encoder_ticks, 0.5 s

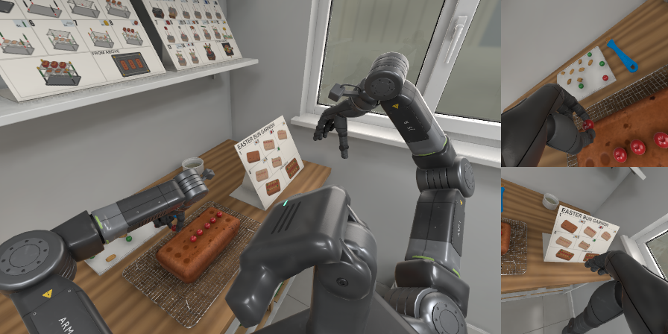R joints 132 51 -63 95 -90 115 -136, 422 -278 389, 0 0 -100, 100 0 0, 96, tips 15 -12 123, 21 106 124, 4 106 125, -13 107 122, -28 104 102. L joints 120 32 -99 102 74 -101 107, 535 165 140, 1 0 -100, -75 -67 -1, 6, tips 15 -32 124, 15 -61 125, 7 -45 63, -10 -42 56, -22 -41 51. Torso joints 210. Base. Camera -51 145 679, 79 -32 -52, -37 -93 0
3544,2630,1330,3129,1029,3354,497,96,15,-12,123,21,106,124,4,106,125,-13,107,122,-28,104,102,3413,2412,918,3207,2886,898,3260,6,15,-32,124,15,-61,125,7,-45,63,-10,-42,56,-22,-41,51,210,0,0,2048

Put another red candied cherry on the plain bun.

3544,2630,1330,3129,1028,3354,497,96,15,-12,123,21,106,124,4,106,125,-13,107,122,-28,104,102,3394,2430,935,3335,2889,894,3316,0,18,-42,122,17,-51,122,7,-45,63,-11,-43,55,-21,-41,51,210,0,0,2048
